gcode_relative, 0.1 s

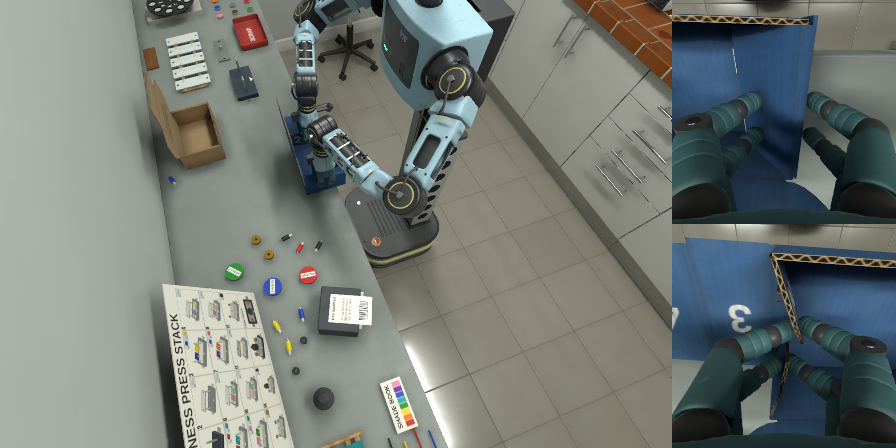R 373 -94 904, 8 1 -100, -4 100 0, 0, tips 18 5 124, 19 18 129, -19 6 126, -19 -7 125. L 382 100 920, 5 -1 -100, 1 100 -1, 35, tips 18 26 131, 19 -26 131, -19 -27 131, -19 26 131. Base. Camera 547 745 1883, -14 -43 -89, -94 34 -2

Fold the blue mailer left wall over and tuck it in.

T1 G91 G1 X-0.3 Y0.0 Z1.4 A0.1 B0.4 C0.0 S0.0
T2 G91 G1 X2.8 Y1.0 Z-0.5 A-0.1 B-5.5 C0.2 S34.1
